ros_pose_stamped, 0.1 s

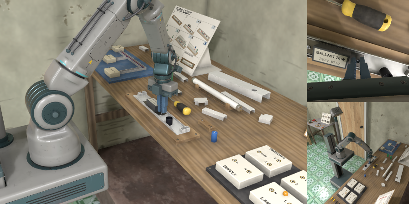R 518 152 887, 0 0 -100, 34 -94 0, 8. Base. Camera -136 -902 1528, 45 78 -44, 87 -50 1
pose: {position: {x: 0.5181, y: 0.1524, z: 0.8874}, orientation: {x: 0.985, y: 0.174, z: 0.000, w: 0.002}}
gripper: {position: 0.0084}
base: {forward: 0.0000, left: 0.0000, turn_left: 0.000}

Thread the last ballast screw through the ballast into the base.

pose: {position: {x: 0.5172, y: 0.1518, z: 0.8853}, orientation: {x: 0.985, y: 0.174, z: -0.002, w: 0.002}}
gripper: {position: 0.0073}
